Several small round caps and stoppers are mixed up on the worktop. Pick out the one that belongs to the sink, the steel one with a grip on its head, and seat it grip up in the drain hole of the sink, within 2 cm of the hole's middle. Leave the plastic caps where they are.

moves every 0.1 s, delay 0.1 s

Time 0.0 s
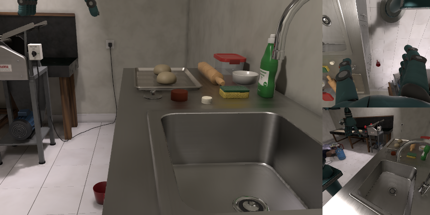C518 R444497427500600500400500491126t500424645i535574647m512574647r488574647l465574647

hold
Ri500503499l500503499
Ri500511495l500511495
Ri500520489l500520489
Ri500519489l500519489
Ri500516489l500516489
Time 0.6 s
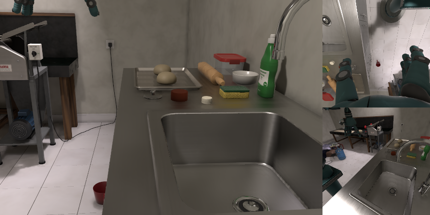C518 R444497427500600500400500491126t500424645i535591638m512574647r488574647l465591638

Ri500511491l500511491
Ri500507494l500507494
hold
hold
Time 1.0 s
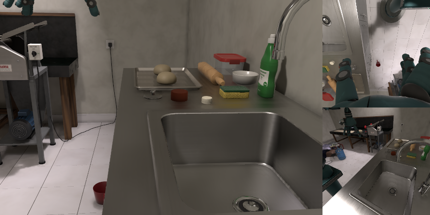C518 R444497427500600500400500491126t500424644i535602629m512574647r488574647l465602629

R502502503t500504500m500496500r500496500
R505506507500501500500t500507500m500493500r500493500
R510512515501503500500t500510500m500491500r500491500
R515518523501504500500t500510499m500490499r500490499
R520523531502506499500t500509499m500490499r500490499
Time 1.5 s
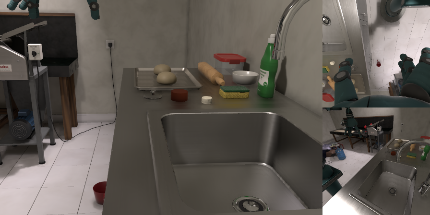C518 R447500431500600501400500493114t500432645i535602629m512565647r488565647l465602629

R523528537503508499500t500508500m500490500r500490500
R524529538503510499500t500507500m500490500r500490500
R526531539503511499500t500507499m500489500r500489500
R525531540504512499500t500507499m500489500r500489500
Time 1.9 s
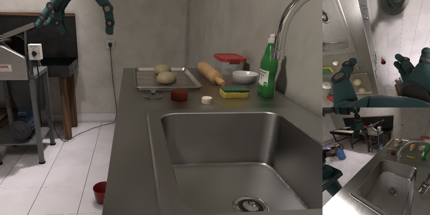C518 R456512446501600503400501505093t500441645i535602629m512552647r488552647l465602629

R525530539504512499500t500508499m500489500r500489500
R526530539504513499500t500509500m500488500r500488500
R526531539504513498500t500510500m500489500r500489500
R526531539505513498500t500510500m500495500r500495500
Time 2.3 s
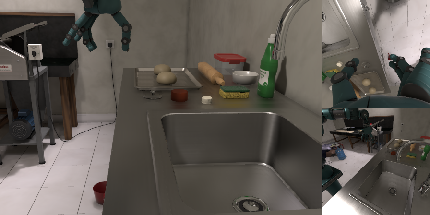C518 R467524462503600508403501523071t500448644i535602629m512538646r488538646l465602629

R525530539505513498500t500511500m500496500r500496500
R526530539505513499500t500510500
R525530539504513499500t500510500
R525530539504512499500t500503500m500496500r500496500
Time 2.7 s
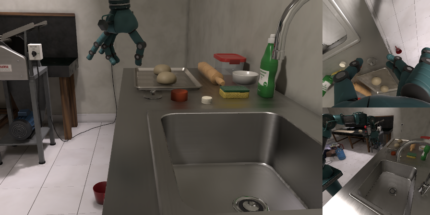C518 R478536478507599512408501540056t500459645i535602629m512533647r488533647l465602629

R525531541504511498500t500514498i500497503m500487498r500487498l500497503
R524529538503510498500t500502500i500501500m500499500r500499500l500501500
R522527535503508499500t500503500m500501500r500501500
R520523530502507499500m500506501r500506501
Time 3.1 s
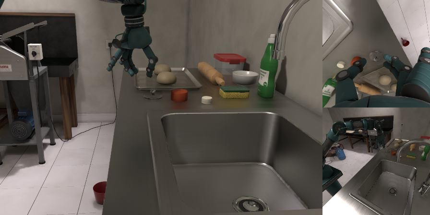C518 R487548494511598515416501554043t500466644i535602629m512527646r488527646l465602629

R517519524502505499500
R511514518
R508510512501502500500
R504505507
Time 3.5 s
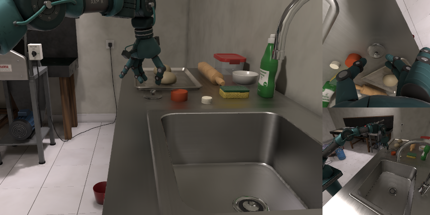C518 R494556503512598516419500559047t500466644i535601630m512531647r488531647l465601630

R502502503i500502498l500502498
hold
hold
hold
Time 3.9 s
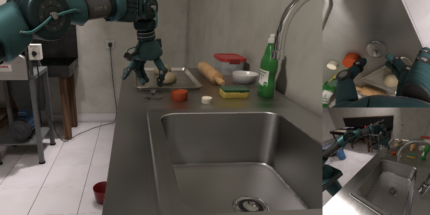C518 R494557504512598516420500560047t500466644i535601631m512531647r488531647l465601631

R501505500t500502500i500502498m500498500r500498500l500502498
R502511501t500505500m500495500r500495500
R502516501500500499500m500495500r500495500
R502517501t500505500i500502498m500495500r500495500l500502498
R501514501t500505500m500495500r500495500
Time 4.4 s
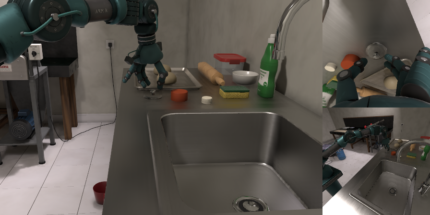C518 R495561504513598516420500560040t500469644i535600631m512527647r488527647l465601631

R501510501t500505500m500495500r500495500
R500504501t500505500m500495500r500495500
Rt500505500m500495500r500495500
Rt500505500m500495500r500495500
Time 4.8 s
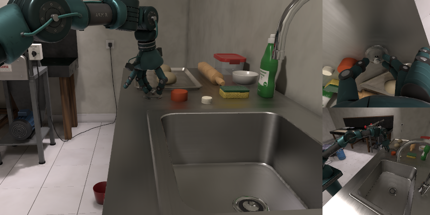C518 R495565505513598517420500560029t500474644i535600632m512521647r488521647l465600632

Rt500505500m500495500r500495500
Rt500505500m500495500r500495500
Rt500505500m500495500r500495500
Rt500505500m500495500r500495500
